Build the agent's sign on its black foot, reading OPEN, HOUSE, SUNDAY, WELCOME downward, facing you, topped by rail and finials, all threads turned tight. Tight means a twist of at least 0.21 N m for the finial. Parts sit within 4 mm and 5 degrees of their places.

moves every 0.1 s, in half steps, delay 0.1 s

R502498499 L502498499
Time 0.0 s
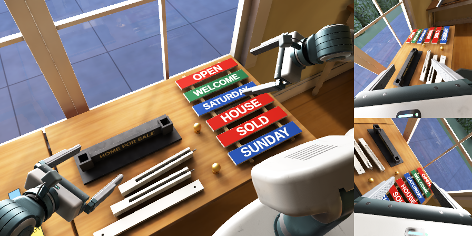C552 R553655412448574544525464590128e659643406 L447665339535555576583519448128e398693241

R502494499 L502494499
R502482499e498484501 L500482497e500484500
R500464497e498466501 L500464497e500466500
R500444497e497450502 L500444497e498448501
R502432496e495440503 L500432497e495434503
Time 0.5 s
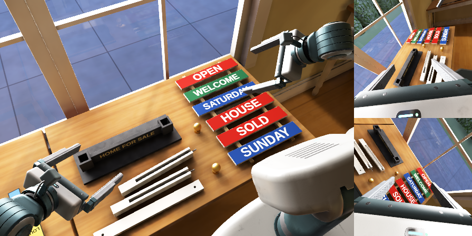C552 R553651412449574544525464590128e659639406 L447662339535555576583519448128e397689241

R500432497e495440503 L502434499e495436503
R502440499e497444502 L502440499e498442504
R502444499e498448501 L502444499e500446503
R502444499e498448501 L502444499e501446502
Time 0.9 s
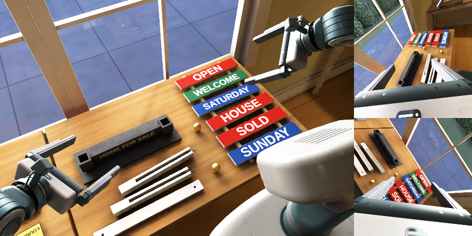C552 R553641412449574543525464590128e659630406 L447652339535555576583519448128e397679241

R502442499e500444500 L503442498e501446502
R500450497e503446498 L502448496e506452498
R500464497e505458497 L500464497e508466497
L500480497
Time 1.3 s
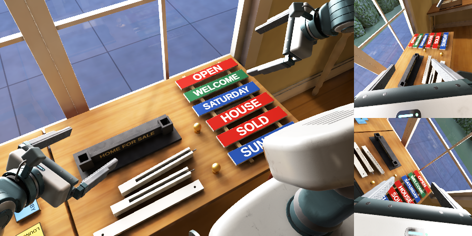C552 R553633412449574544525464590128e659621406 L447643339535555576583519448128e397671241

hold
hold
R502496499
hold
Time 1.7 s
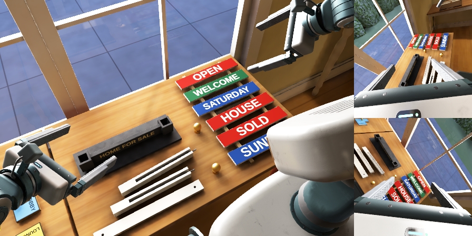C552 R553631412449574543525464590128e659620406 L447642339535555576583519448128e398670241

hold
B499497504
B497490516
B494479532
B491468547
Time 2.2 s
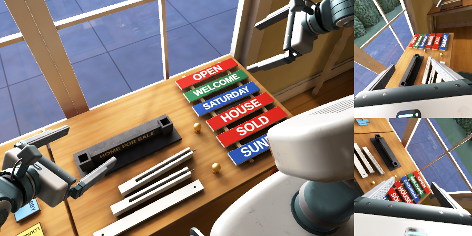C552 R550631412447574542522464591128e657620412 L447642336532555577585519451128e404670234

B489460558
B489456565
B489455567
B490458564
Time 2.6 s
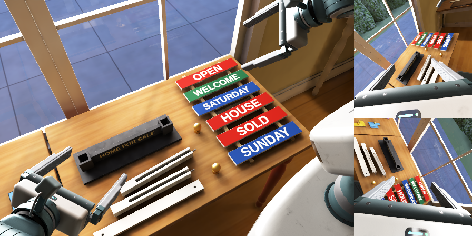C552 R544631415440574532505464593128e648620434 L456641321518555581592520466128e432670212

B491464557
B493472545
B495481529
B497492512
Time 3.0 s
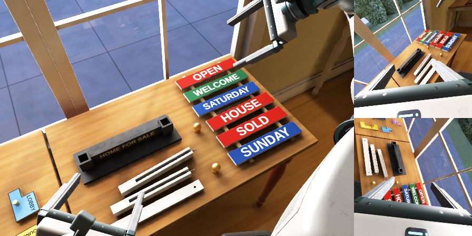C552 R537631416436574522491464593128e637620449 L463642310505555583596519481128e454670200

hold
hold
hold
hold
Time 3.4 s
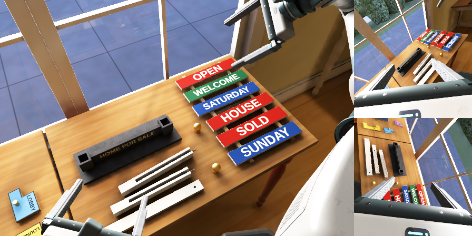C552 R535631416436574521490464593128e637620449 L463642309504555583597519482128e455670199

hold
hold
hold
hold
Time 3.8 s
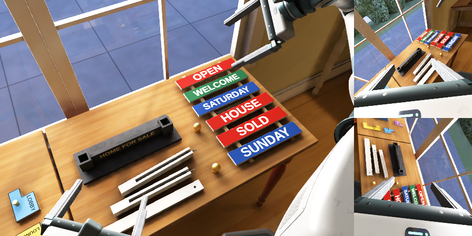C552 R536631416436574521490464593128e637620449 L464642309504555583596519482128e455670199

R476492500492496496500
R445486502484492492500
R405488491476486487500
R373496472474480487460
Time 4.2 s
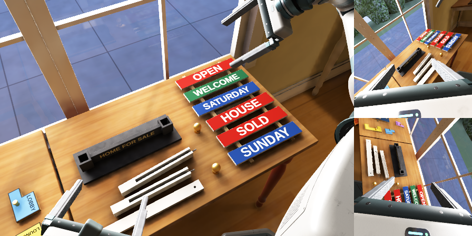C552 R531630416438576516486469594128e629620451 L464642309504555583596519482128e455670199

R359516442476478490460
R362534418479478495460
R376556399482480498460e359534494
R387570388484482501468e372548488
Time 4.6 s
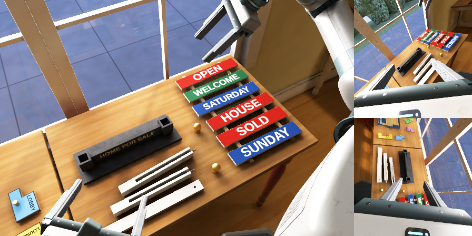C552 R510633408442581499474483595056e604623452 L464642309504555583597519482128e455670199

R398586386488484504500e382558482
R407596385489484505500e391572477
R415606386489486505500e403580473
R422612389487486506500e414588468
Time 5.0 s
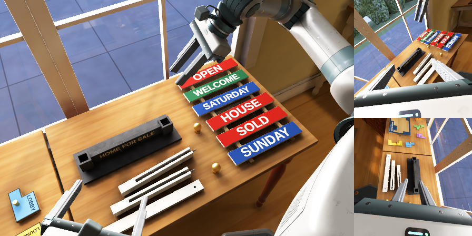C552 R493647390442580487465490593038e586632449 L464642309504555583597519482128e455670199

R429620391487488506500
R436626396489488505500
R443632401489490505500
R449636406490490507500
